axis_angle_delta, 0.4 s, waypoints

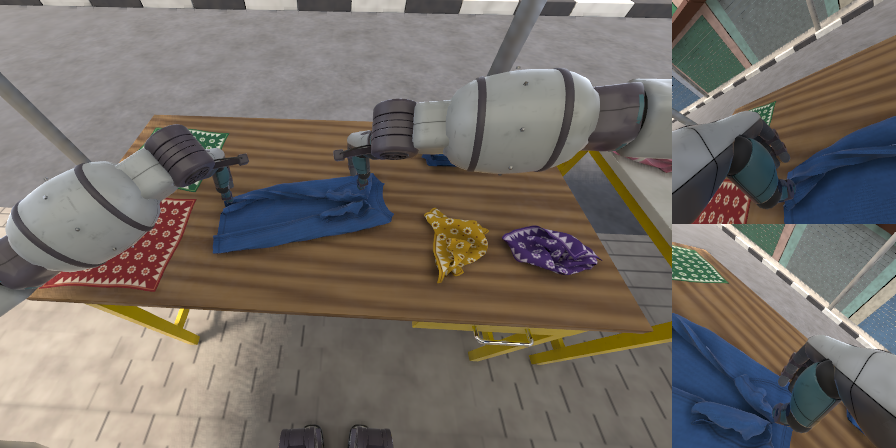R 690 -60 901, 0 0 -100, 98 19 0, 30, tips 21 33 153, 30 83 154, 6 83 155. L 674 295 866, 0 1 -100, -94 -34 -1, 30, tips 21 -33 153, 30 -83 155, 6 -83 155. Base. Head 0 56. Camera 198 0 1406, 56 0 -83, 0 -100 0

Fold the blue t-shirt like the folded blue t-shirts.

right position: 0.0 0.0 0.0; gripper: 3.0; thumb: 0.0 0.0 0.0; index: 0.0 0.0 0.0; middle: 0.0 0.0 0.0
left position: 0.8 -1.0 -2.9; rotation: -0.94 0.03 -0.35 0.4; gripper: 3.0; thumb: 0.0 0.0 0.0; index: 0.0 0.0 0.0; middle: 0.0 0.0 0.0
base: 0.0 0.0 0.0
